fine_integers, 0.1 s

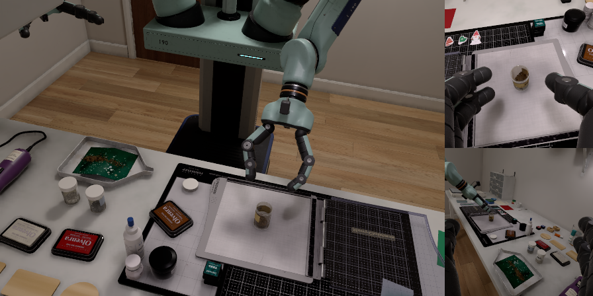R 539 -302 304, 60 79 -7, 80 -59 11, 152, tips 0 -92 177, 15 90 178, -15 90 178. L 735 285 120, 73 -5 -68, -8 -100 -2, 70, tips 0 47 177, 15 -45 178, -15 -45 178. Camera 1329 292 690, -75 -15 -65, -25 97 5
53943,-30205,30365,-17138,-9769,-16933,15230,0,-9175,17672,1517,9013,17823,-1517,9013,17823,73507,28529,12004,28657,-1316,12485,7002,0,4720,17665,1517,-4531,17821,-1517,-4535,17790

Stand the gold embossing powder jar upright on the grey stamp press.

53935,-30211,30366,-17147,-9769,-16936,15230,0,-9174,17672,1517,9011,17824,-1517,9011,17824,71990,28667,15885,28674,-1293,12364,6994,0,4689,17662,1517,-4600,17827,-1517,-4530,17764
